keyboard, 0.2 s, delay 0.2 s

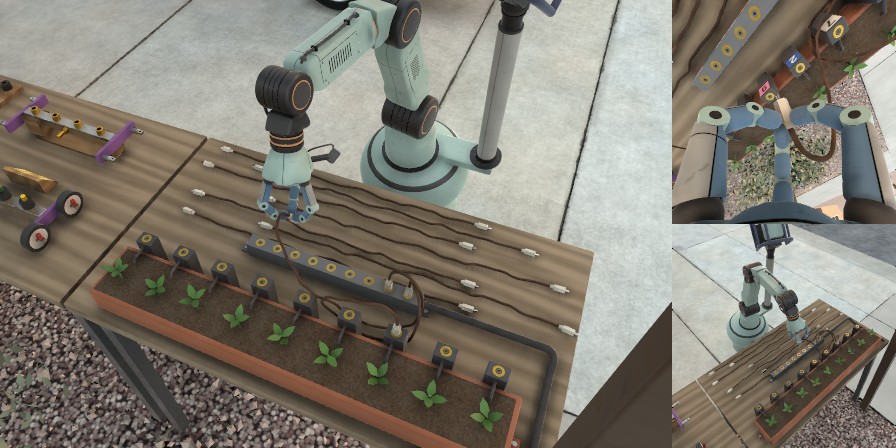R -115 796 685, -4 96 -29, -12 -29 -95, 10, tips 0 -12 130, 13 8 133, -10 4 133. Base. Camera 1908, -3 77 64, 100 3 0

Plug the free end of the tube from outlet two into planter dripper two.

> d3 f21 s23 k3 e10 l3 x10
